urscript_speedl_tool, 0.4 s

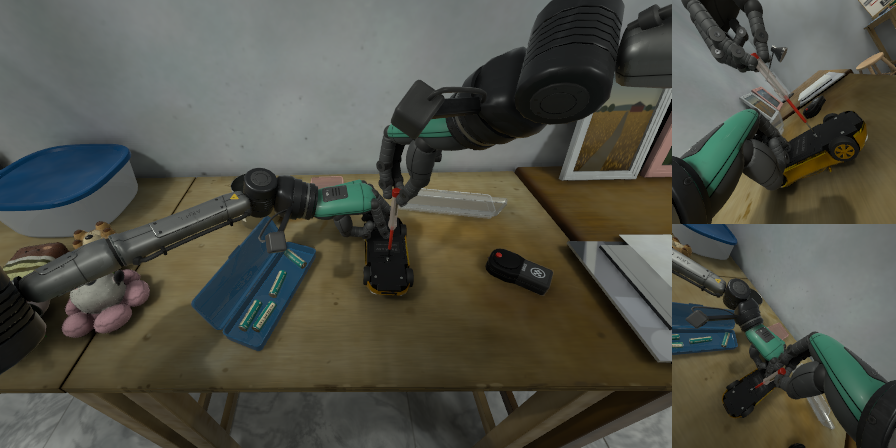R 78 234 321, -7 99 9, -43 -11 89, 1, tips 15 39 124, 24 57 126, 6 54 125, -10 43 56, -22 41 51. L 74 366 380, 59 80 6, -80 60 -5, 0, tips 21 -44 80, 17 -51 125, 6 -44 74, -10 -40 66, -22 -39 60. Base. Head 5 25. Camera 416, -2 67 74, 100 2 0

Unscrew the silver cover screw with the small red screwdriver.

speedl(in_tool([0.002, -0.002, 0.003, -0.02, -0.14, 1.12]), a=5) # right
rq_move(254) # right
set_thumb([0.000, 0.000, 0.000]) # right
set_index([0.000, 0.000, 0.000]) # right
set_middle([0.000, 0.000, 0.000]) # right
set_ring([0.000, 0.000, 0.000]) # right
set_little([0.000, 0.000, 0.000]) # right
speedl(in_tool([0.000, 0.000, 0.000, 0.00, 0.00, 0.00]), a=5) # left
rq_move(255) # left
set_thumb([0.000, 0.000, 0.000]) # left
set_index([0.000, 0.000, 0.000]) # left
set_middle([0.000, 0.000, 0.000]) # left
set_ring([0.000, 0.000, 0.000]) # left
set_little([0.000, 0.000, 0.000]) # left
set_base([0.000, 0.000, 0.000])
set_head([0.00, 0.00])
